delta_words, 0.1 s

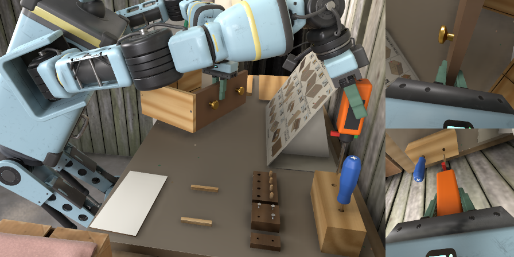R 324 261 593, 49 86 -13, 25 0 97, 42. L 89 418 1050, 0 100 0, -77 0 64, 15. Base. Camera 551, 0 46 89, 100 0 0

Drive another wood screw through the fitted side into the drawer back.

R left 1 up 1 close 10 L right 7 up 3 away 11 tipaway 1 ccw 7 tipleft 2 close 15 B500500500
